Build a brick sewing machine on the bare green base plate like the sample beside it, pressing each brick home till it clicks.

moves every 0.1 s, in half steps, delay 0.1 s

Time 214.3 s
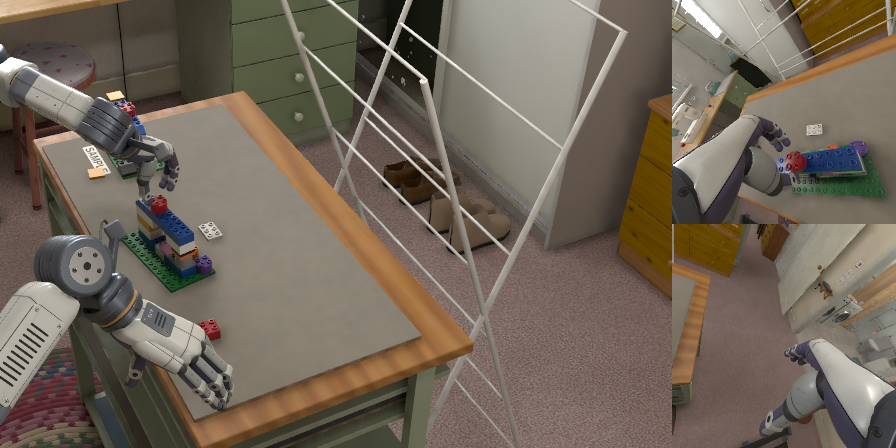C538 R465730467500600500600500492096t515488623i521606624m504606625r487607622l472604602e399714404 L434766618498600503451501413038t515480625i524427625m506427625r491461564l479461558e355722644

Lr500499501l500500501
Lr500500501
Lr500500501l500500501
Lt500501500i500498501
Lt500508501i499490502m499508496
Lt500519501i496479502m499522480
Lt500527499i495473499m500528461
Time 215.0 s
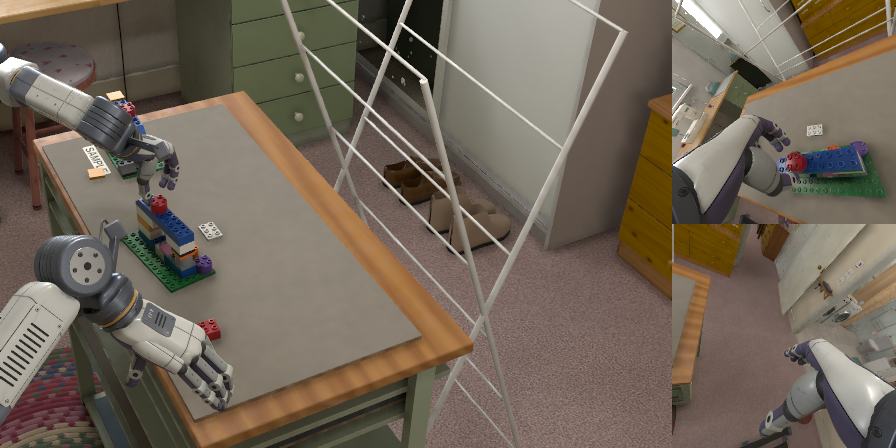C538 R465730467500600500600500492096t515488623i521606624m504606625r487607622l472604602e399714404 L434765618498600503451501413041t515482625i523423626m506429624r490460566l478461560e355722644

Lt500524497i494479496m501520456
Lt500515497i495489497m501507472
Lm501501491
Lm500500497
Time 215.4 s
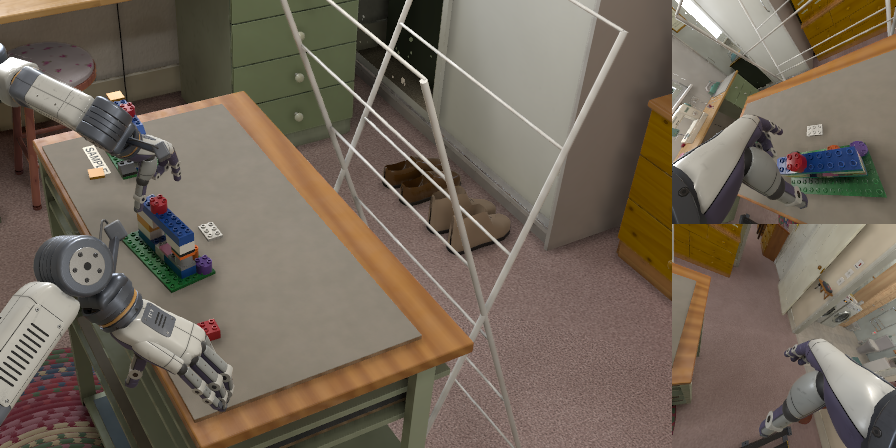C538 R465730467500600500600500492096t515488623i521606624m504606625r487607622l472604602e399714404 L434765618498600503451501413070t515511623i516395624m506456577r490460566l478461560e355722644

hold
hold
Lm500500499
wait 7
L493504511500496500500t500484502i500516501
L483508524500492500500t500483500i500517499
